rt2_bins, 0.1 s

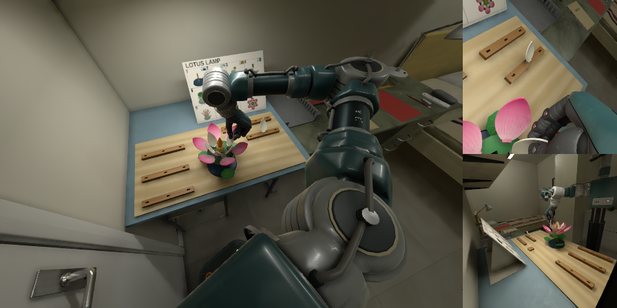R 413 -285 183, 3 26 -97, -18 -95 -26, 0, tips 15 42 125, 23 54 125, 6 53 125, -10 43 56, -22 42 51. Base. Head -37 55. Camera 110 -49 620, 45 -34 -82, -61 -79 0

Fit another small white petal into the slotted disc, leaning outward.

0 128 128 128 128 128 124 255 128 128 128 128 128 128 128 128 128 128 128 128 128 128 128 128 128 128 128 128
